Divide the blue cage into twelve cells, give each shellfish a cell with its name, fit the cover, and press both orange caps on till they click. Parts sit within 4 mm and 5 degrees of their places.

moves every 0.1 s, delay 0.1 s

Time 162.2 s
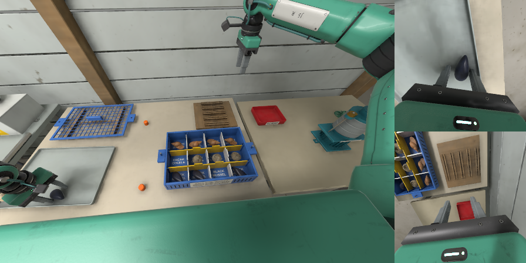C551 R546574399500600500489500599050e610528332 L361644287500600500462500408047e344554203

L500500499500500500482
hold
hold
L501501500500500500494
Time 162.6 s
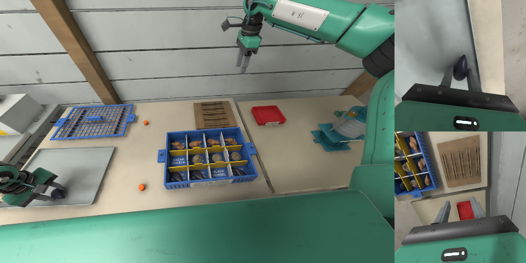C551 R546574399500600500489500599050e610528332 L361644287500600500462500408033e344554202

hold
hold
L500501499
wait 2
L500492499
L501481499
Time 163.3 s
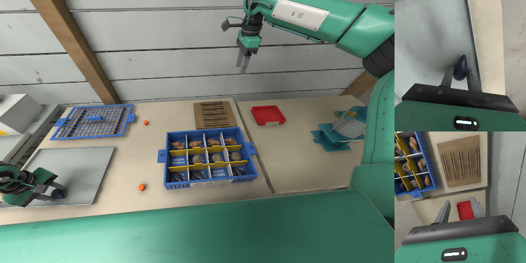C551 R546574399500600500489500599050e610528332 L361643287500600500462500408032e344554202

L503465499
L508453499500501500500e505503487
L526458502500502500500e501505498
L544470505500503500500e495504513
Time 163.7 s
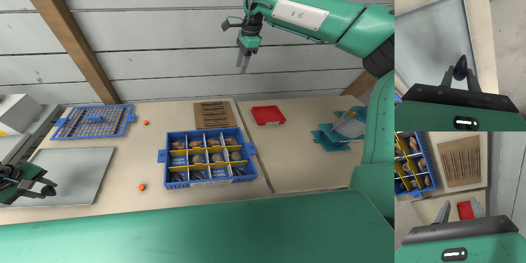C551 R546574399500600500489500599050e610528332 L366625288500600501461501408032e346554198

L557485506500504500500e491504529
L563495509500504500500e487503542
L560499517500504499500
L556500525500504499500
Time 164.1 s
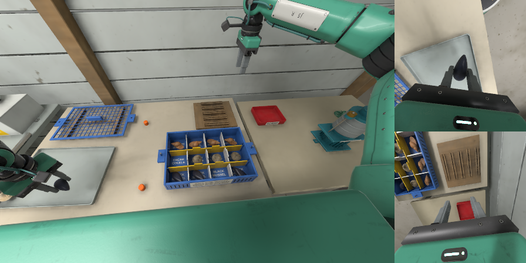C551 R546574399500600500489500599050e610528332 L389621291499600500456500410032e340556216

L558500530500505499500
L563500530500505500500e500506595
L569500524500504500500e512505600
L574499518501504500500e524504601
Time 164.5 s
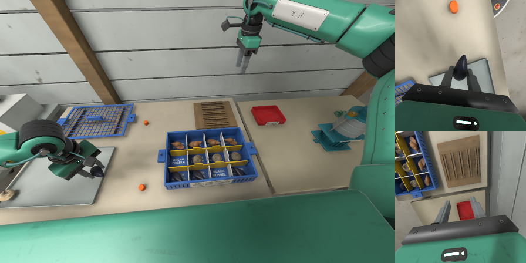C551 R546574399500600500489500599050e610528332 L415621304499600500450500413032e340559257

L577499509501504499500
L578499501500505499500
L575500491500505499500
L570500485500504499500e563505574
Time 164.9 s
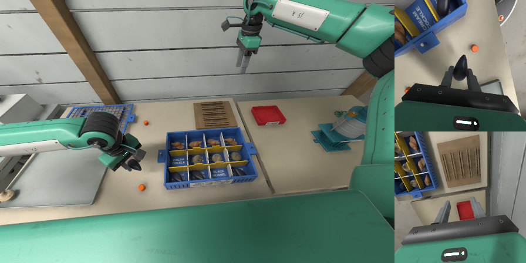C551 R546574399500600500489500599050e610528331 L448620307499600500444500417032e360562298

L564500484500504499500
L560499486500505499500
L561499494500505499500
L564500502500504499500
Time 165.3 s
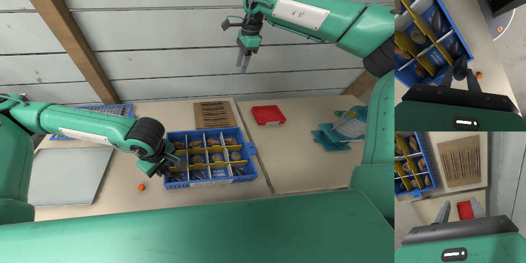C551 R546573399500600500489500599050e610528331 L476620301499600500439500421032e390564323

L566500506500504499500
L566500507500504500500
L565500507501504500500
L562502507501504499500
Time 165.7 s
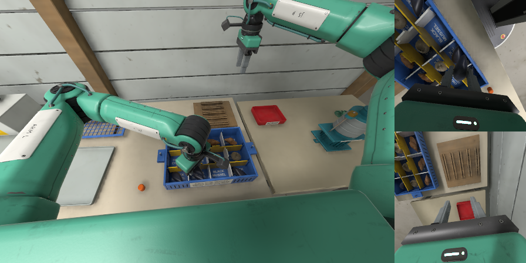C551 R546573399500600500489500599050e610528331 L509619305499600500434499425032e421565334

L549506506500504499500
L533511504500503499500
L516511502
L504509501
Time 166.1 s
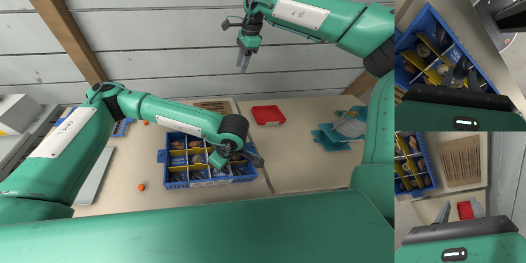C551 R546573399500600500489500599050e610528331 L524622307499600500431500428032e436567335

L500505500
L499502500
hold
hold
hold
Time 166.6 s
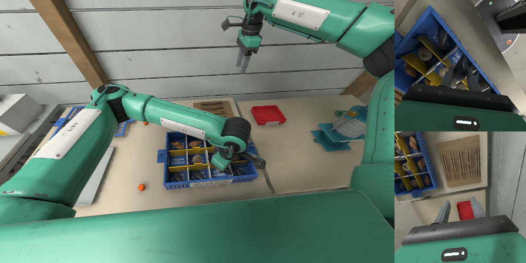C551 R546573399500600500489500599050e610528331 L525624307500600500431500428032e436568335

hold
L499501499
L498501499
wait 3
L499507499
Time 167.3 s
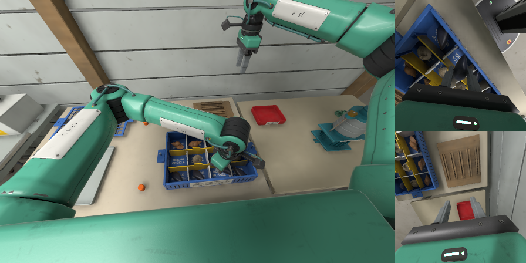C551 R546573399500600500489500599050e610528331 L524624307500600500431500428032e436568335

L498516499
L498526499
L499532499
L500532499
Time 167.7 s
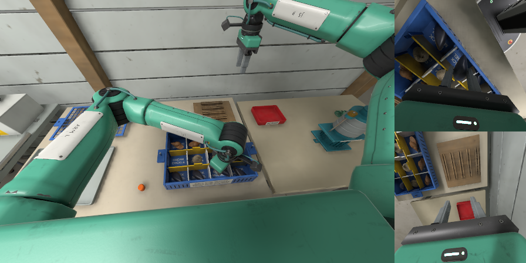C551 R546573399500600500489500599050e610528331 L524632307500600500431500428033e435573334

L500527498
L500518498
L499511498500500500510
L499505499500500500505
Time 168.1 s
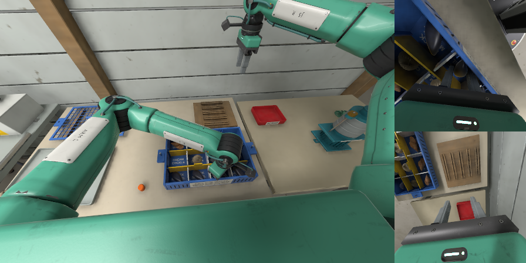C551 R546573399500600500489500599050e610528331 L524642307500600500431500428032e436577334

hold
hold
L500500499
hold
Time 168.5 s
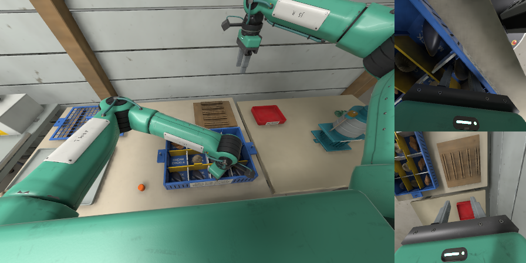C551 R546573399500600500489500599050e610528331 L524643307500600500431500428037e436578334

hold
L500492499
L500481499
L499466499
L498456499
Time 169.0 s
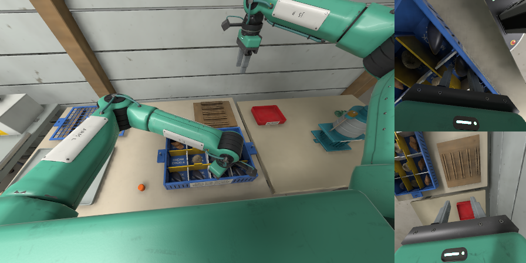C551 R546573399500600500489500599050e610528331 L524634307500600500431500428037e436573334

L494459498
L487468497500499500500
L468480496500497500500
L450490494500495500515
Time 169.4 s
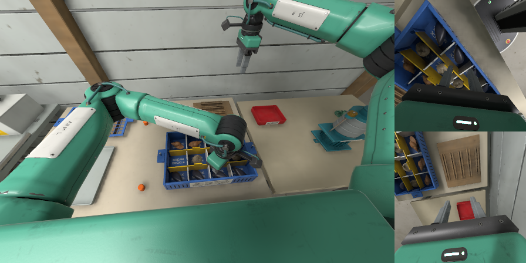C551 R546573399500600500489500599050e610528331 L517620306500600500432500427037e428565335

L439497493500495500500
L436500493500495500500
L436502492499494500500
L436503492499494500500
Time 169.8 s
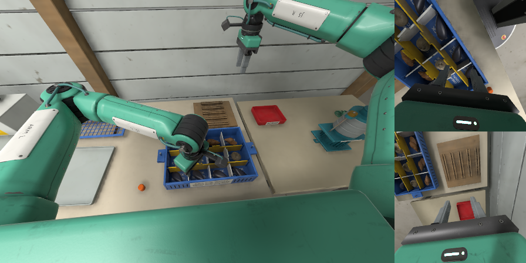C551 R546573399500600500489500599050e610528331 L486619303501600500439500420052e400564328

L437503495500494501500
L438502500500494501500e430495456
L439502508500494501500e433492449
L438503514500494501500e436493441
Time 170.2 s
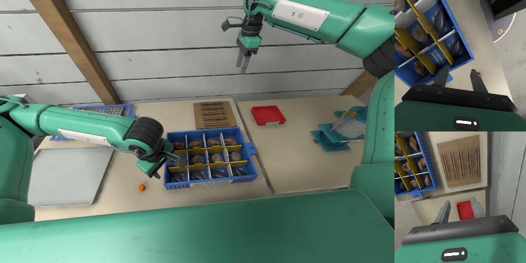C551 R546574399500600500489500599050e610528331 L463620304500600500446501416052e370563309

L435503513500494500500e441494431
L431501509500495500500
L427501500500495501500
L426501493500494501500
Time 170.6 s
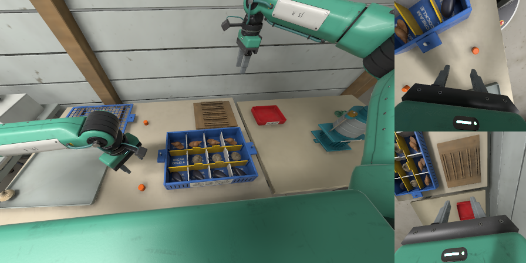C551 R546573399500600500489500599050e610528331 L429620307501600500454500411052e346560274

L428502484500494501500
L432502477500494501500
L439502472500494501500
L444502470500494501500
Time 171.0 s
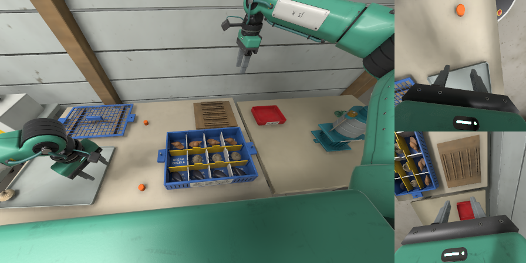C551 R546573399500600500489500599050e610528332 L400621297501600500462500407052e338557232

L444502476500494500500
L441502484500494500500e511495441
L439502489500494501500e512500454
L438502491500494501500
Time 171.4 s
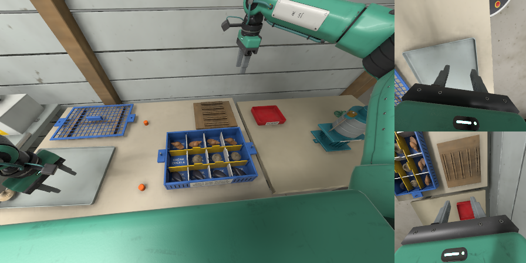C551 R546574399500600500489500599050e610528332 L374622290501600500471501404052e343555205

L437501492499494500500
L437501493499494500500
L437502493500495501500e505500488
L437502493500495501500e503502493
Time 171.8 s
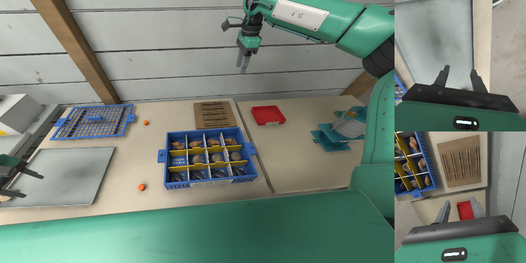C551 R546574399500600500489500599050e610528332 L345622287501600500479500402052e347554195

L437502493500494501500e501500497
L439503493500494501500e499500502
L446507495500495501500e497502506
L455512496500496501500e496502509
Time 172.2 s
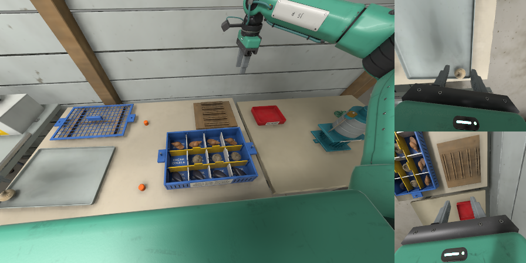C551 R546574399500600500489500599050e610528332 L322624284501600500486500401052e347555196

L473518498
L491522499500499501500
L500517501
L501510501
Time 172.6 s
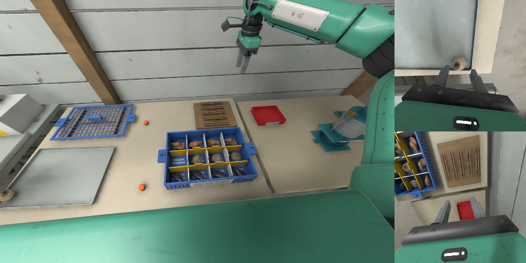C551 R546574399500600500489500599050e610528332 L315632284500600500489500401052e345555198

L501505500
hold
hold
hold
hold
